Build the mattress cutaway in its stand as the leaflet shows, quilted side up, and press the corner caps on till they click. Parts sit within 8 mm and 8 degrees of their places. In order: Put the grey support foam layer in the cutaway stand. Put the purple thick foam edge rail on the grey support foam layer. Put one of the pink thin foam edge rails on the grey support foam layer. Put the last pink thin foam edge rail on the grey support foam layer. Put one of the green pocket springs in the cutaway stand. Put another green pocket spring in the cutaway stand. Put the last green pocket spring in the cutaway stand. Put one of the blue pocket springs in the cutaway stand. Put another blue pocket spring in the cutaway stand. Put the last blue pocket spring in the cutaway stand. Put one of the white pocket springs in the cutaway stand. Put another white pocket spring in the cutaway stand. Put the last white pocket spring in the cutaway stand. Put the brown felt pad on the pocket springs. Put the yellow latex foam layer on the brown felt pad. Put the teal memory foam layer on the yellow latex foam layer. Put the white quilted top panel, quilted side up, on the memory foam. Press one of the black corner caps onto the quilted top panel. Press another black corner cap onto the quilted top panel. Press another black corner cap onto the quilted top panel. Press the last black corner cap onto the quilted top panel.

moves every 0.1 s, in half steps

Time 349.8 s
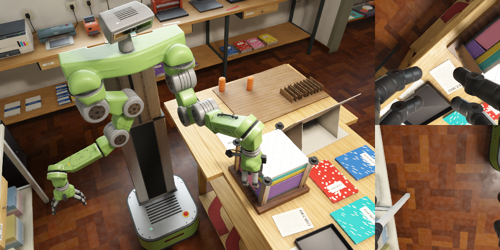C545 R333819432488599492591514539126t518426647i518574647m482574647r482426647e403742479 L548726399514599496537499593032t519524647i518476646m482476646r482524646e507699462

done
